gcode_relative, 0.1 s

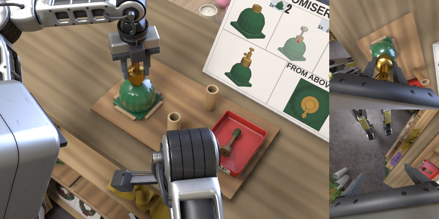R 341 19 261, 0 0 -100, 0 100 0, 110. L 316 475 133, 0 0 -100, 100 9 0, 42. Camera 267 -225 883, 11 60 -79, 99 -16 1

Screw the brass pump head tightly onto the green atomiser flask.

T2 G91 G1 X0.1 Y-0.1 Z-2.4 A0.0 B0.0 C0.0 S31.5
